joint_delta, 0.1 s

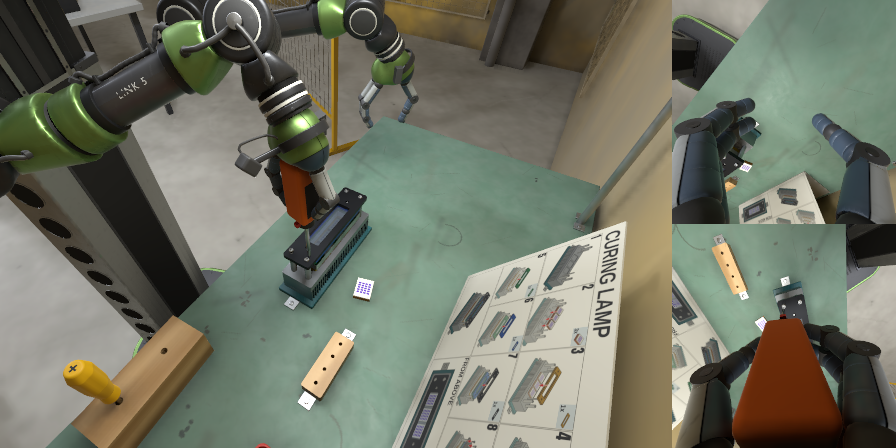R joints -26 -9 121 -32 -88 -128, 423 -115 257, 1 3 -100, -85 52 1, 36, tips 0 -26 144, 12 27 146, -12 27 146. L joints 3 -2 103 -13 -65 -159, 512 263 191, -2 -1 -100, 93 37 -2, 63, tips 0 41 145, 12 -39 146, -12 -39 146. Torso joints 839. Base. Camera 543 -471 622, -13 66 -74, 98 20 1

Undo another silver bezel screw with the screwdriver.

R500499504500498498485t500522492i500482495m500482494 L500500500499501500501t500500500i500500500m500500500 B500500500
